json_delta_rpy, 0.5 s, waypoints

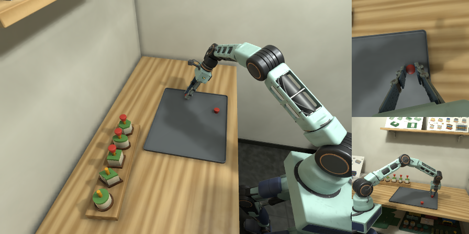R 560 -460 857, 43 11 -90, 22 -98 -1, 28. Base. Camera 454 461 1606, 13 -69 -71, -98 -20 1

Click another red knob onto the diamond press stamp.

{"arm": {"position": {"x": 50.0, "y": 167.7, "z": 58.5}, "rotation": {"roll": -0.2, "pitch": -0.2, "yaw": 2.4}, "grip": 0.00}, "base": {"forward": 0.0, "left": -0.1, "turn_left": 0.0}}
